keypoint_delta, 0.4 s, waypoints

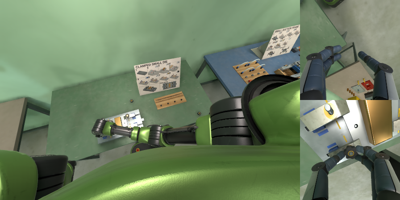R -326 864 131, 14 99 0, 99 -14 -3, 22, tips 0 -20 145, 12 21 147, -12 17 146. L -705 606 -186, 0 100 0, -38 0 -93, 40, tips 0 29 145, 12 -28 146, -12 -29 147. Base. Camera 957, 0 90 43, 100 0 0

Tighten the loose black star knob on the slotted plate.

R503501492490501490507497538t500492500i500507500m500510500 L500500500498500496501500505t500501500i500500500m500499500 B500500500
